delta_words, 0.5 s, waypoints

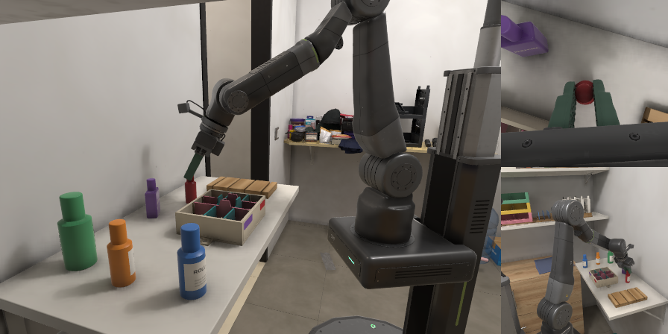R -156 203 730, -47 88 -2, -4 0 100, 18. Camera 284, 0 25 97, 100 0 0

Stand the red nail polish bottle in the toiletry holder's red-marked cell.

R right 14 up 50 near 9 ccw 1 close 18
